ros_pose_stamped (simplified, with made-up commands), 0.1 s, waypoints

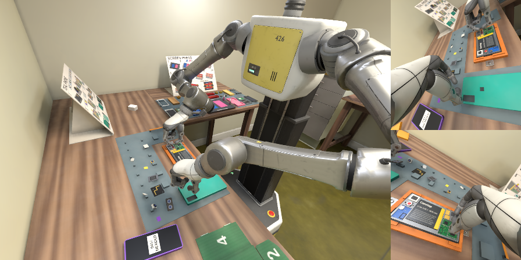R 476 -92 36, 4 13 -99, 99 -10 2, 0, tips 18 39 122, 19 62 124, 7 47 80, -11 43 71. L 546 160 54, 0 0 -100, -50 87 0, 2, tips 17 -37 122, 19 -65 124, 7 -47 80, -11 -44 71. Base. Camera 744 495 528, -45 -71 -54, -86 50 7
right_pose: {position: {x: 0.4760, y: -0.0916, z: 0.0355}, orientation: {x: -0.739, y: -0.670, z: -0.059, w: 0.037}}
right_gripper: {position: 0.0000}
right_thumb: {thumb_x: 0.0178, thumb_y: 0.0394, thumb_z: 0.1220}
right_index: {index_x: 0.0188, index_y: 0.0624, index_z: 0.1237}
right_middle: {middle_x: 0.0071, middle_y: 0.0471, middle_z: 0.0798}
right_ring: {ring_x: -0.0108, ring_y: 0.0434, ring_z: 0.0710}
left_pose: {position: {x: 0.5461, y: 0.1598, z: 0.0536}, orientation: {x: -0.256, y: 0.967, z: -0.002, w: 0.000}}
left_gripper: {position: 0.0025}
left_thumb: {thumb_x: 0.0175, thumb_y: -0.0373, thumb_z: 0.1222}
left_index: {index_x: 0.0186, index_y: -0.0650, index_z: 0.1238}
left_middle: {middle_x: 0.0071, middle_y: -0.0469, middle_z: 0.0800}
left_ring: {ring_x: -0.0110, ring_y: -0.0437, ring_z: 0.0710}
base: {forward: 0.0000, left: 0.0000, turn_left: 0.000}

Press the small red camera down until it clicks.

right_pose: {position: {x: 0.4769, y: -0.0927, z: 0.0339}, orientation: {x: -0.739, y: -0.670, z: -0.059, w: 0.037}}
right_thumb: {thumb_x: 0.0178, thumb_y: 0.0424, thumb_z: 0.1221}
right_index: {index_x: 0.0188, index_y: 0.0594, index_z: 0.1237}
right_middle: {middle_x: 0.0070, middle_y: 0.0469, middle_z: 0.0795}
right_ring: {ring_x: -0.0107, ring_y: 0.0435, ring_z: 0.0708}
left_pose: {position: {x: 0.5462, y: 0.1603, z: 0.0535}, orientation: {x: -0.261, y: 0.965, z: 0.000, w: -0.001}}
left_gripper: {position: 0.0024}
left_thumb: {thumb_x: 0.0177, thumb_y: -0.0369, thumb_z: 0.1222}
left_index: {index_x: 0.0185, index_y: -0.0647, index_z: 0.1237}
left_middle: {middle_x: 0.0070, middle_y: -0.0472, middle_z: 0.0803}
left_ring: {ring_x: -0.0110, ring_y: -0.0437, ring_z: 0.0711}
base: {forward: -0.0004, left: 0.0001, turn_left: 0.000}
